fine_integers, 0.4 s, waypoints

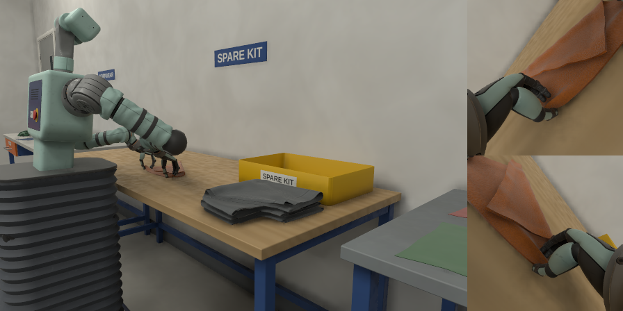R 453 -9 15, 4 0 -100, 99 11 4, 23, tips 13 21 105, 18 58 105, 4 55 105. L 458 234 14, 4 -1 -100, -99 15 -4, 24, tips 13 -21 104, 18 -57 106, 4 -57 105. Base. Camera -288 -1369 349, 63 76 -16, 77 -63 0
45278,-923,1543,20844,23168,386,2323,1263,2083,10466,1755,5794,10487,390,5538,10506,45836,23404,1414,-20398,23616,-496,2353,1298,-2127,10449,1802,-5746,10554,389,-5733,10477,0,0,0

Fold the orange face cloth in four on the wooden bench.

44976,-909,1488,20854,23171,366,1052,1285,2867,10370,1753,5329,10484,393,4801,10504,45508,23441,1288,-20412,23631,-470,1026,1307,-2747,10452,1807,-4799,10575,392,-5006,10550,-2,13,2
